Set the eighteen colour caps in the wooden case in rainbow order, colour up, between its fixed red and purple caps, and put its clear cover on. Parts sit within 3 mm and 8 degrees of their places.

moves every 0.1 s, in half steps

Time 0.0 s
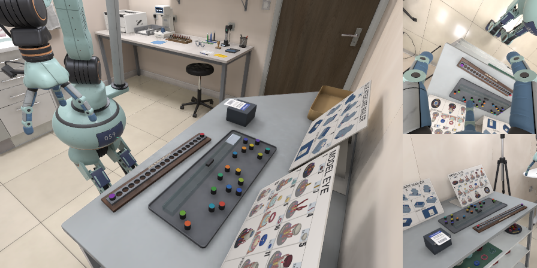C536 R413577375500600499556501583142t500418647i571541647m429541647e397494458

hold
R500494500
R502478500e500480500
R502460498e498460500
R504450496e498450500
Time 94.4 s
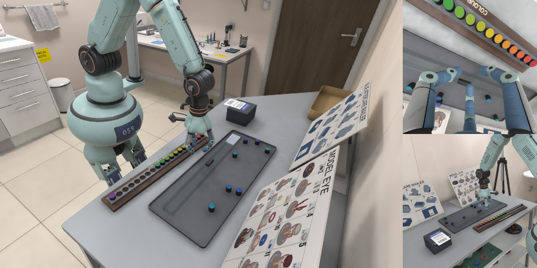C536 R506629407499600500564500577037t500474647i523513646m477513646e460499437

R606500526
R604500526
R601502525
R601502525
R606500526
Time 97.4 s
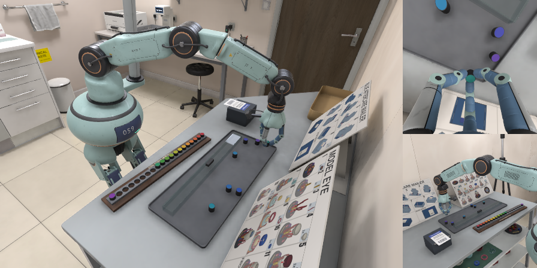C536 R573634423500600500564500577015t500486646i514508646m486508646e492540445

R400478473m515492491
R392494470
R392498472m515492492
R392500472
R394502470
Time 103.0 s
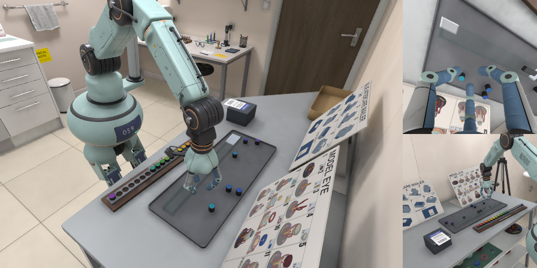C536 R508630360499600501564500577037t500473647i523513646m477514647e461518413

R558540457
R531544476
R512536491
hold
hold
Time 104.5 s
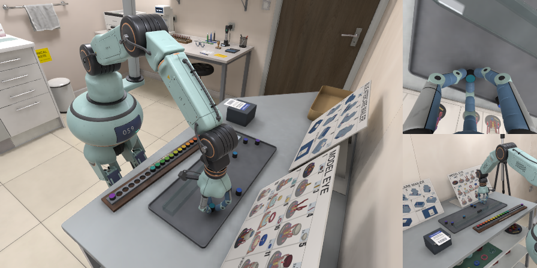C536 R515644354500600500564500577017t500485647i515509647m486509648e467533408

R500490500t500505497i493496496m507496496
R500474500t500509495i487493492m513493492
R490450507t500513493i483490489m518490489
R473430517
R450436531m516491490
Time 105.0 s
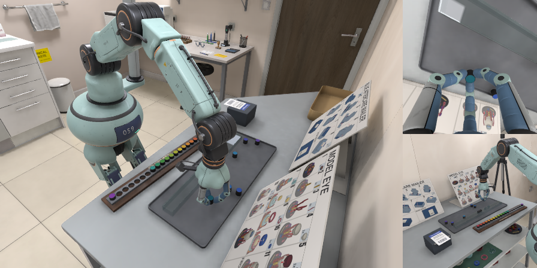C536 R512634355500600500564500577014t500486646i514508646m487508646e464525411

R426464546
R413486555
R409496557
R409498555
R407500555
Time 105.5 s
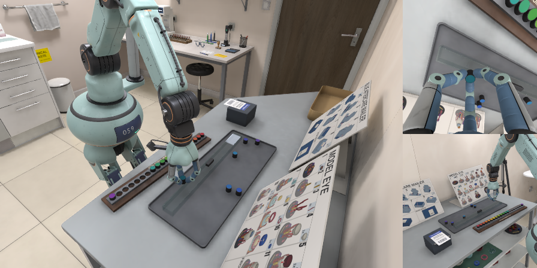C536 R489629370500600499564500577014t500486646i514508646m487508646e452505419

R409500557
R411500557
R411504557
R415512553
R432524544
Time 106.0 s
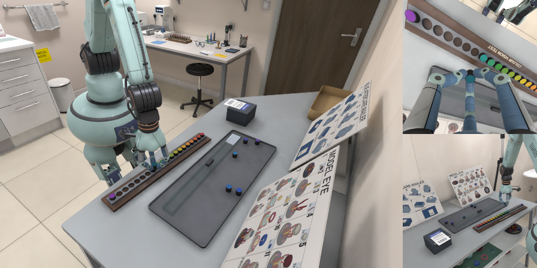C536 R465630385500600500564500577014t500486646i514508646m487508646e441494425

R461536524
R482532509
R496516502
hold
hold
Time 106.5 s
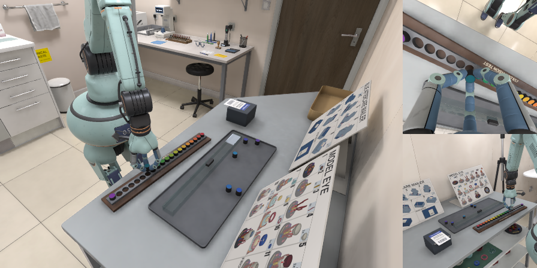C536 R459636388500600500564500577014t500486646i514508646m487508646e441496423

hold
R498510498
R496520496
R498522498
R500518500
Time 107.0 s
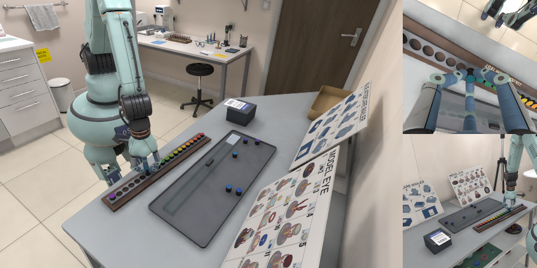C536 R459639388500600500564500577014t500486646i514508646m487508646e442498421

R500514500
R500510500
R500506500
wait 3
Rt500506497i492495496m508495496
Rt500499500i499500500m501500500
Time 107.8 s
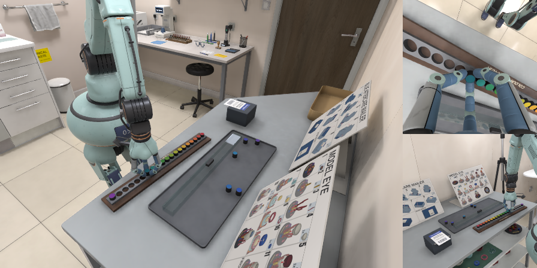C536 R459642388500600500564500577015t500485646i514508647m487508646e443499419

Rt500498500i502501500m498501500
Rt500496500i503502500m497502500
Rt500490500i509505500m491505500
Rt500487500i511507500m488507500
Rt500490500i508505500m491505500
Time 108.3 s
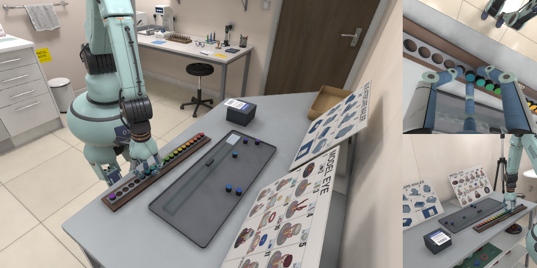C536 R459641388500600500564500577037t500474647i523513647m477513647e443499419

hold
Rt500499500m499501500
hold
R502490500
R502474500
R516456505504502500500
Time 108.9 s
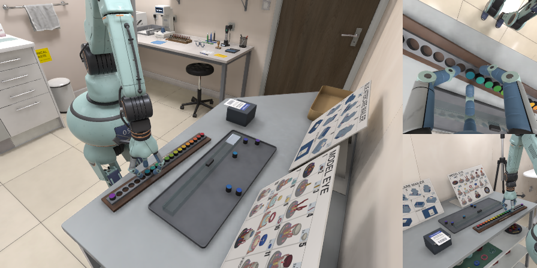C536 R459640388500600500564500577042t500471647i525514647m475515647e442498421

R537442512508502502500
R563448519514502503500
R585472525518504505500
R596492529520504507500
R598500531522502505500
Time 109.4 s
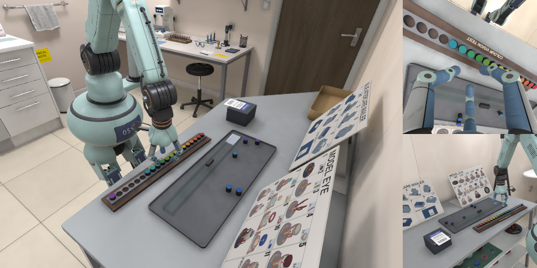C536 R477629394496599513566493574042t500471647i525514647m475515647e448497426

R598500531522502505500
R598500531522504505500
R600502531522504505500
R598502531520504505500
R598502531520504505500
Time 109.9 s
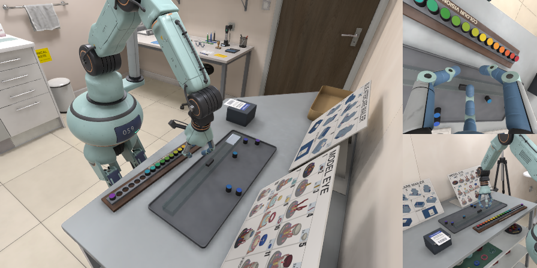C536 R505629403491594533569482570042t500471647i525514647m475515647e463510424

R598502531522504505500
R600502531522504505500
R600502531522504505500
R596508529520504505500
R594516527520504505500
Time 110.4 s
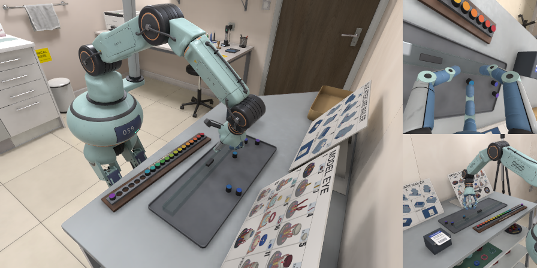C536 R529629412487586550572474564042t500471647i525514647m475515647e478532423

R575526524516502505500
R543536514510502501500
R516530505
R504514500
hold
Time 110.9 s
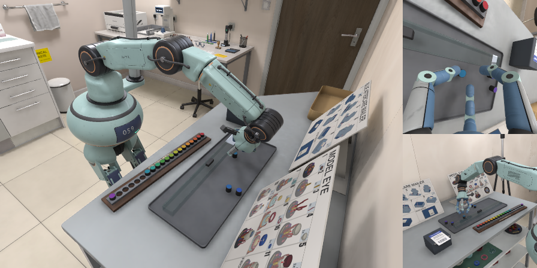C536 R542635416485580558574470560042t500471647i525514647m475515647e484550422

hold
hold
R498514504
R494528508
R494532508
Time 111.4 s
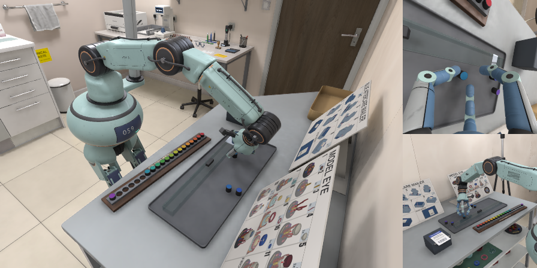C536 R542638417486580558574470560042t500471647i525514647m475515647e485550422

R496526506
R496516504
R498506502
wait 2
Rt500505501i501501500m503498501
hold
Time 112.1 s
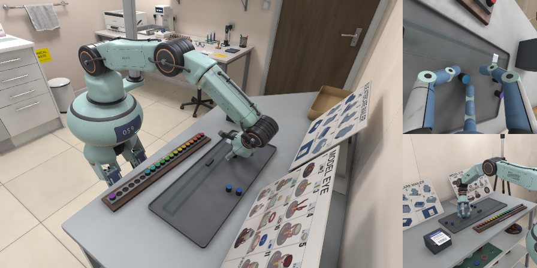C536 R541642418486580558574470560042t500472647i525515647m475515647e485551422

Rt500505501m503498501
Rt500507500m504497500
Rt500507499m505497500
Rm505497499
Rm506497499
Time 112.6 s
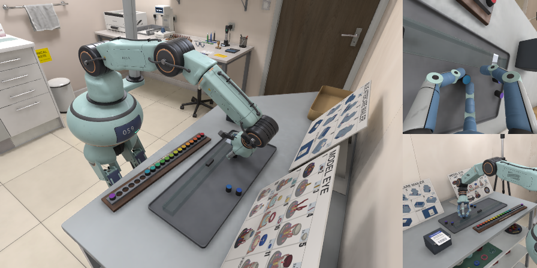C536 R541642418486580558574470560031t500482647i526515647m481511648e485551422

Rm504498499
Rt500502500m505497499
Rt500503499m506496498
Rt500504499m506495498
Rt500505498m505494497
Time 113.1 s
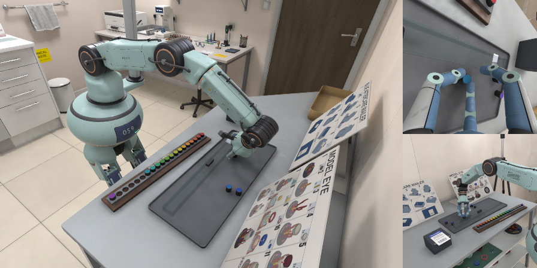C536 R541642418486580558574470560028t500482647i526515647m485510647e485551422

R500496500m504492497
R500482500t500506498m503492497
R496462498
R477444491500506500500
R451436481498510500500
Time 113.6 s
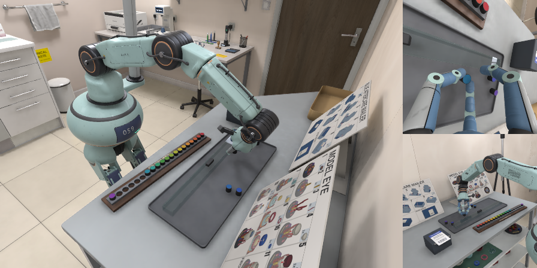C536 R539635417487580558575470559028t500482647i526515647m484509647e483544422

R424454472498514500500
R408482465498520500500
R400496459498522502500
R398498459498520502500
R398500461498520500500
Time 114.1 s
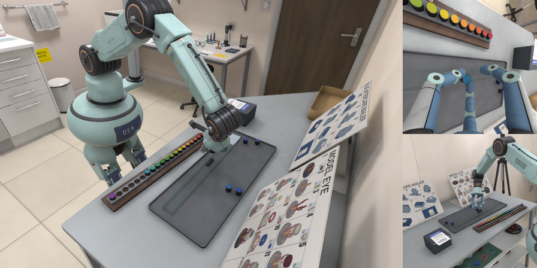C536 R518629409496581558584471546028t500482647i526515647m484509647e468522417

R398500461498520500500
R400500461500520502500
R400500461500520502500
R400500461500520500500
R400498461500522500500
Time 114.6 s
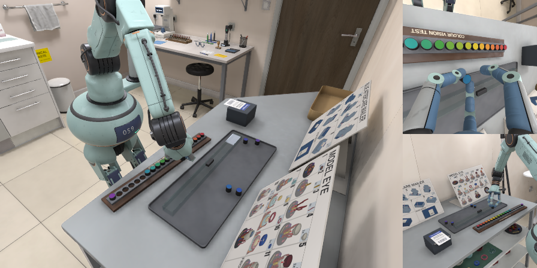C536 R487629397510581557592470527028t500482647i526515647m484509647e451513410

R400500461502522502500
R400500461502520502500
R402506461502518500500
R410512465502518500500
R437524477502512502500
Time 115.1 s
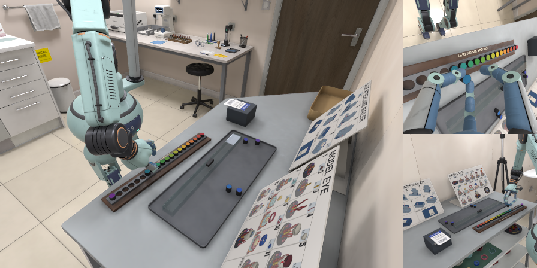C536 R460630387521580556595469508028t500482647i526515647m484509647e434510402

R467530488502506502500
R490522495
hold
hold
R500500500
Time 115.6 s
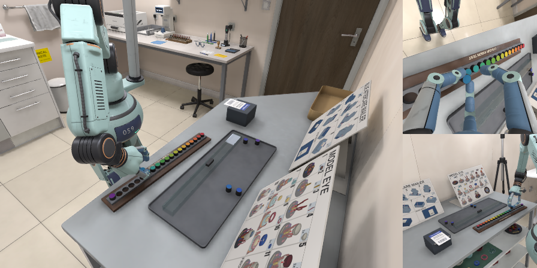C536 R456634385522580556595470505028t500482647i526515647m484509647e432514399

hold
R496502496
R494506494
R496512496
R498518500
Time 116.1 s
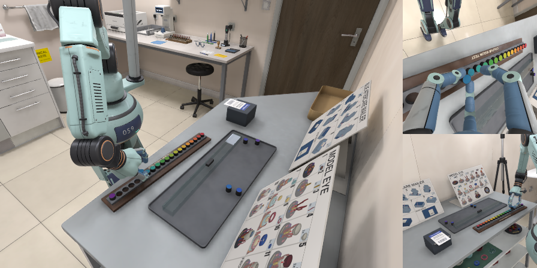C536 R455636384522580556595470505028t500482647i526515647m484509647e432515398

R500518500
R502516500
R502514500
R500512500
hold
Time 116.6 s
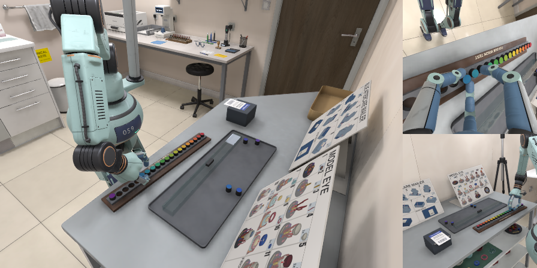C536 R455640384522580556595470505028t500482647i526515647m484509647e433518396

hold
hold
Rt500500499m501500500
Rt500499500m501500500
Rt500498500i502501500m498501500
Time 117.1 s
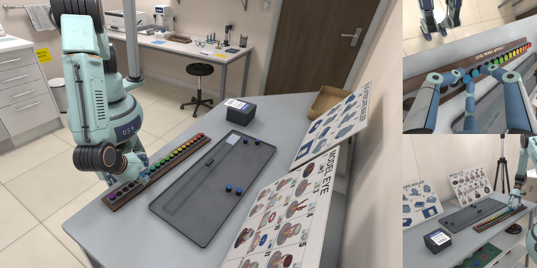C536 R455640384522580556595470505029t500481647i526515647m484510648e433518396

Rt500496500i504502500m496501500
Rt500491500m492504499
Rt500493499i501500500m493503499
Ri496498500m496502500
Ri493496500m498501500
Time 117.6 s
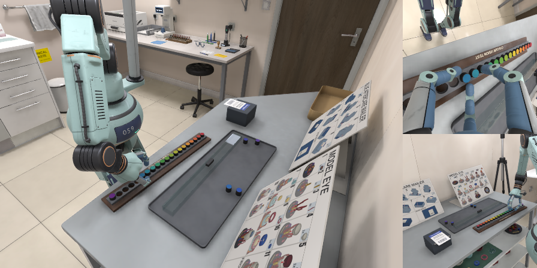C536 R455640384522580556595470505041t500473646i528516647m477513647e433518396

hold
R500498500t500501501
R500496500
Rt500501500
R502488500
